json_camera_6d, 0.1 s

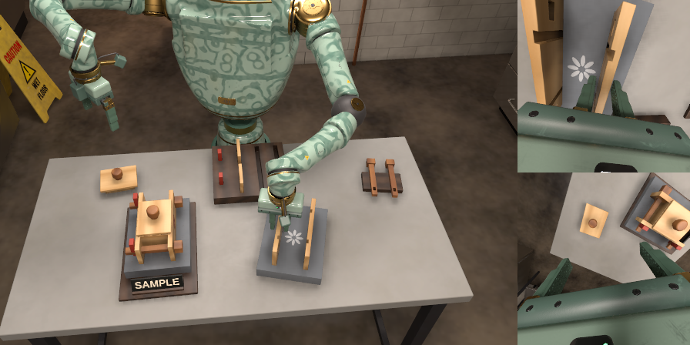R -408 -149 1220, 0 68 74, 73 51 -46, 110. L 56 141 1266, 0 67 74, -99 -13 11, 26. Base. Camera 1968, 0 -68 -74
{"right": {"position": [-0.408, -0.149, 1.220], "rotation": [0.688, -0.534, 0.491, 0.725, 0.509, -0.464], "gripper": 0.110}, "left": {"position": [0.056, 0.141, 1.266], "rotation": [-0.168, 0.729, -0.663, -0.986, -0.127, 0.111], "gripper": 0.026}, "base": [0.000, 0.000, 0.000]}

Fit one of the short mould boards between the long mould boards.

{"right": {"position": [-0.408, -0.149, 1.220], "rotation": [0.688, -0.534, 0.491, 0.725, 0.509, -0.464], "gripper": 0.110}, "left": {"position": [0.056, 0.132, 1.256], "rotation": [-0.168, 0.729, -0.663, -0.986, -0.127, 0.111], "gripper": 0.026}, "base": [0.000, 0.000, 0.000]}
